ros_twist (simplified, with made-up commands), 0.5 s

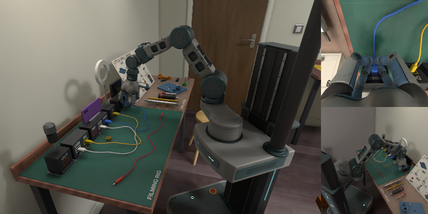R 396 -459 847, 16 -10 -98, 97 20 14, 12, tips 0 -8 153, 11 0 154, 0 23 158, -22 0 159. Base. Camera 551 589 1361, -29 -84 -46, -95 32 0

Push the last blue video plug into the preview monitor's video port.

twist: {linear: {x: -0.017, y: 0.010, z: 0.000}, angular: {x: 0.00, y: 0.00, z: 0.00}}
gripper: {position: 0.000}
thumb: {thumb_x: 0.000, thumb_y: -0.019, thumb_z: 0.013}
index: {index_x: 0.024, index_y: 0.000, index_z: 0.023}
middle: {middle_x: 0.000, middle_y: 0.024, middle_z: 0.025}
ring: {ring_x: -0.024, ring_y: 0.000, ring_z: 0.026}
cmd_vel: {linear: {x: 0.000, y: 0.000}, angular: {z: 0.000}}
